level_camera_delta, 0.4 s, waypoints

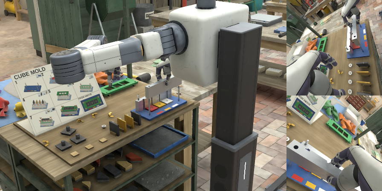R 75 693 1690, 0 100 0, -69 0 73, 17, tips 15 30 124, 24 62 126, 7 62 126, -10 43 56, -22 42 51. L -156 598 1499, -1 100 0, -27 0 -96, 61, tips 15 -9 125, 24 -85 126, 6 -84 126, -10 -40 66, -22 -39 60. Base. Camera 861, -2 41 91, 100 4 0

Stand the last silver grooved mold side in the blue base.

R499506501501502500485t503530488i497484493m499485492r500499500l500500500 L500500499t500500500m500500500r500500500l500500500 B500500500
